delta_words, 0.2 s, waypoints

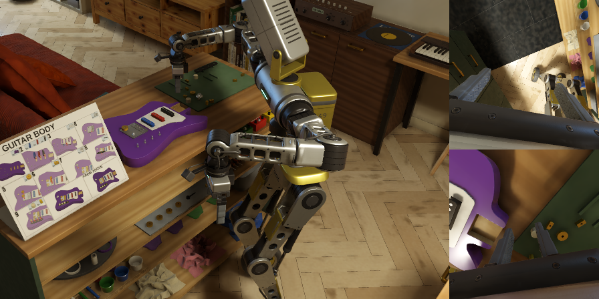R -159 1096 1954, 0 100 0, -11 0 99, 37. L 16 953 1046, 0 100 0, -23 0 97, 110. Base. Camera 1189, 3 59 81, 100 -4 0

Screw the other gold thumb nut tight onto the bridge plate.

R right 30 down 10 away 40 ccw 17 L right 1 B500500500
